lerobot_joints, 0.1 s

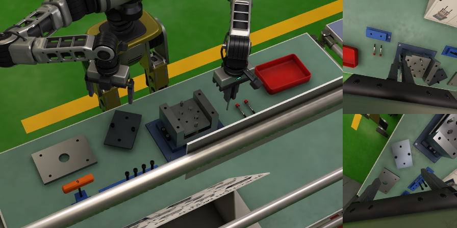R joints 114 63 -95 114 -73 101 -82, 378 -270 1141, 0 0 -100, 72 69 0, 110. L joints 107 1 -105 44 -68 93 -145, 564 33 1128, 0 0 -100, -11 -99 0, 11. Torso joints 476. Base. Camera 1295 -699 2374, -49 35 -80, 56 83 2
{"right_j1.pos": 114.1, "right_j2.pos": 63.3, "right_j3.pos": -94.9, "right_j4.pos": 113.9, "right_j5.pos": -73.2, "right_j6.pos": 101.0, "right_j7.pos": -81.9, "right_grip.pos": 100, "left_j1.pos": 107.4, "left_j2.pos": 1.1, "left_j3.pos": -104.6, "left_j4.pos": 44.0, "left_j5.pos": -67.8, "left_j6.pos": 92.9, "left_j7.pos": -145.0, "left_grip.pos": 10, "t1.pos": 476.1, "forward.pos": 0.0, "left.pos": 0.0, "turn_left.pos": 0.0}

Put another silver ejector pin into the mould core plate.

{"right_j1.pos": 114.2, "right_j2.pos": 63.3, "right_j3.pos": -94.8, "right_j4.pos": 113.8, "right_j5.pos": -73.1, "right_j6.pos": 101.1, "right_j7.pos": -81.9, "right_grip.pos": 100, "left_j1.pos": 109.2, "left_j2.pos": -4.0, "left_j3.pos": -106.0, "left_j4.pos": 46.1, "left_j5.pos": -64.2, "left_j6.pos": 91.2, "left_j7.pos": -138.6, "left_grip.pos": 0, "t1.pos": 475.3, "forward.pos": 0.0, "left.pos": 0.0, "turn_left.pos": 0.0}
